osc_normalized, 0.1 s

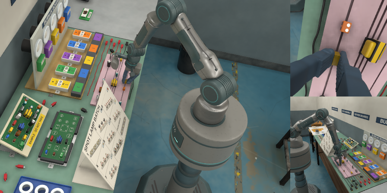R 337 -444 26, 13 -5 -99, 93 -35 14, 10. Base. Camera 771 1005 1523, -25 -64 -73, -96 22 15

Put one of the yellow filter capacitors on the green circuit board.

[0.000, 0.000, 0.000, 0.000, 0.000, 0.000, 0.82, 0.000, 0.000, 0.000]
